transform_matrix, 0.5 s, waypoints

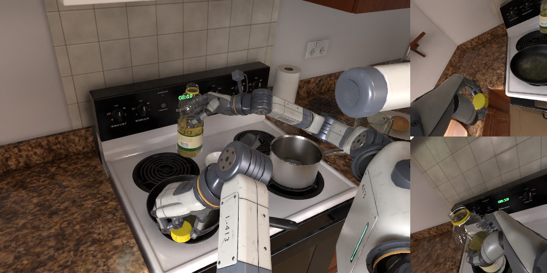R 545 -318 1185, 76 44 -48, 50 -86 1, 66, tips 14 5 125, 21 83 125, 4 88 125, -12 90 121, -27 85 110. L 418 114 1194, 0 0 -100, -99 13 0, 31, tips 16 -26 124, 23 -71 125, 7 -72 125, -10 -43 56, -22 -42 51. Camera 283 492 1664, 21 -81 -55, -96 -28 4
right matrix: 0.410 0.503 0.761 0.545 0.246 -0.864 0.439 -0.318 0.878 0.007 -0.478 1.185; gripper: 0.066; thumb: 0.014 0.005 0.125; index: 0.021 0.083 0.125; middle: 0.004 0.088 0.125; ring: -0.012 0.090 0.121; little: -0.027 0.085 0.110
left matrix: -0.127 -0.992 -0.003 0.418 -0.992 0.127 -0.002 0.114 0.003 0.002 -1.000 1.194; gripper: 0.031; thumb: 0.016 -0.026 0.124; index: 0.023 -0.071 0.125; middle: 0.007 -0.072 0.125; ring: -0.010 -0.043 0.056; little: -0.022 -0.042 0.051

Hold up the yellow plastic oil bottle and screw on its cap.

right matrix: 0.367 0.620 0.694 0.535 0.296 -0.785 0.544 -0.195 0.882 0.005 -0.472 1.216; gripper: 0.052; thumb: 0.018 0.034 0.122; index: 0.021 0.067 0.123; middle: 0.004 0.079 0.124; ring: -0.012 0.086 0.121; little: -0.027 0.086 0.109
left matrix: 0.243 -0.970 -0.005 0.451 -0.970 -0.243 0.001 0.157 -0.002 0.005 -1.000 1.244; gripper: 0.017; thumb: 0.018 -0.051 0.115; index: 0.021 -0.057 0.121; middle: 0.006 -0.059 0.121; ring: -0.011 -0.043 0.056
